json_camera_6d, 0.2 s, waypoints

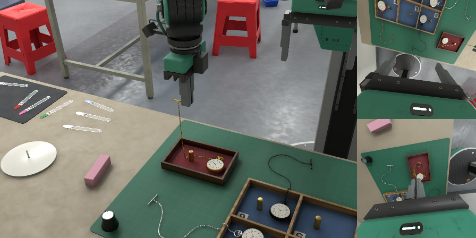R 19 -43 872, 5 82 57, 44 -53 73, 3. L 266 -118 764, 5 82 57, -92 -18 35, 110. Camera 650, -5 -82 -57
{"right": {"position": [0.019, -0.043, 0.872], "rotation": [-0.898, -0.213, 0.385, 0.437, -0.529, 0.727], "gripper": 0.003}, "left": {"position": [0.266, -0.118, 0.764], "rotation": [-0.388, 0.540, -0.747, -0.920, -0.182, 0.346], "gripper": 0.110}}

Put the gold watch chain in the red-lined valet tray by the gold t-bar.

{"right": {"position": [0.030, -0.026, 0.869], "rotation": [-0.898, -0.212, 0.385, 0.437, -0.526, 0.730], "gripper": 0.000}, "left": {"position": [0.266, -0.118, 0.764], "rotation": [-0.388, 0.540, -0.747, -0.920, -0.183, 0.346], "gripper": 0.110}}
